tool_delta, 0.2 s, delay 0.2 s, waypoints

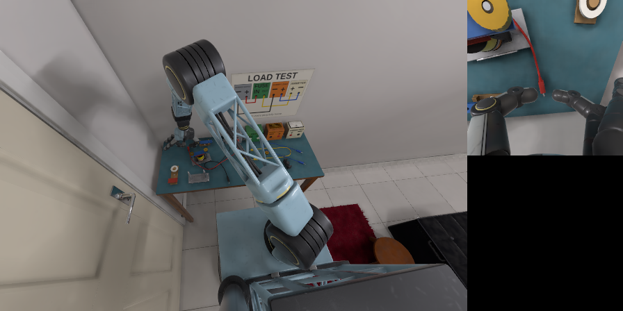R -301 831 633, -13 99 -2, -99 -13 -9, 24, tips 0 -25 158, 30 125 157, 0 22 160, -30 125 157. Camera 1667, 0 83 56, 100 0 0

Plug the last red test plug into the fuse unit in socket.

R501498508500500500501t500499501i500500499m500500500r500501499
